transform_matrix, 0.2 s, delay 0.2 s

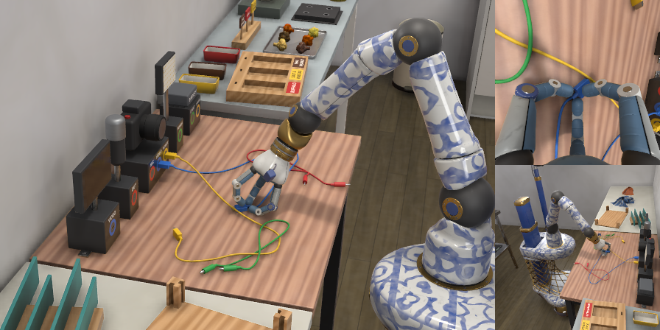R 539 -74 7, 44 29 -85, 83 -49 27, 16, tips 0 -16 133, 14 8 133, -13 8 133. Base. Camera 176 1529 989, 20 -86 -47, -97 -24 3
matrix: 0.334 0.832 0.443 0.539 0.823 -0.487 0.293 -0.074 0.459 0.267 -0.847 0.007; gripper: 0.016; thumb: 0.000 -0.016 0.133; index: 0.014 0.008 0.133; middle: -0.013 0.008 0.133
base: 0.000 0.000 0.000

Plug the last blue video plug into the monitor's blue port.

matrix: 0.334 0.831 0.444 0.540 0.823 -0.487 0.292 -0.074 0.459 0.268 -0.847 0.006; gripper: 0.006; thumb: 0.000 -0.011 0.131; index: 0.008 0.005 0.129; middle: -0.007 0.004 0.129
